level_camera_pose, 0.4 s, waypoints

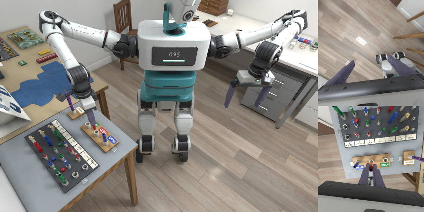R -287 699 586, 0 100 -1, -54 1 84, 14. L 388 589 610, 0 100 0, -100 0 -5, 128. Base. Camera 831, 3 71 70, 100 -4 0
R428675397500600499446501584014 L597647402500600500400500495128 B500500500

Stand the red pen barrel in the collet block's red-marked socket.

R429679397500600500446500584000
